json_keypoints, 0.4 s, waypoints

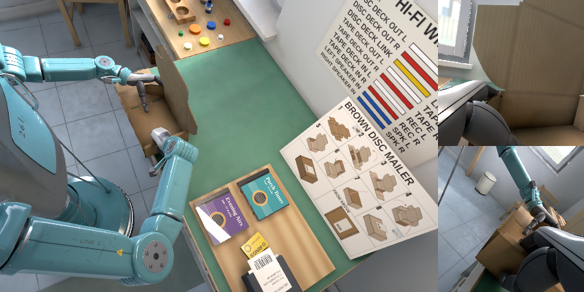R 412 -55 806, 0 8 -100, -1 100 8, 12, tips 16 40 121, 21 66 125, 4 67 124. L 486 126 804, 23 -83 -51, -94 -6 -32, 96, tips 27 13 123, 21 -95 126, 4 -107 126. Base. Camera 289 -439 1660, 32 32 -89, 87 -47 14
{"right": {"points": [411.5, -64.1, 925.9, 411.9, -70.8, 805.0, 411.5, -39.2, 807.4], "thumb": [16.2, 39.9, 121.2], "index": [21.1, 66.4, 124.5], "middle": [4.1, 66.8, 124.2]}, "left": {"points": [458.4, 225.4, 864.6, 430.7, 122.2, 784.9, 540.3, 129.0, 822.4], "thumb": [27.3, 13.3, 122.7], "index": [20.8, -95.2, 126.5], "middle": [3.8, -106.9, 125.5]}, "base": [0.0, 0.0, 0.000]}

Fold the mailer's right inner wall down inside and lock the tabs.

{"right": {"points": [412.6, -66.8, 924.0, 412.7, -68.6, 803.6, 412.5, -48.7, 805.0], "thumb": [18.0, 64.4, 109.9], "index": [20.1, 41.9, 116.1], "middle": [4.8, 51.3, 119.7]}, "left": {"points": [454.5, 224.0, 856.9, 435.3, 124.1, 774.7, 531.9, 128.2, 813.0], "thumb": [-3.2, 6.2, 121.2], "index": [21.6, -90.8, 127.3], "middle": [3.7, -106.7, 125.6]}}
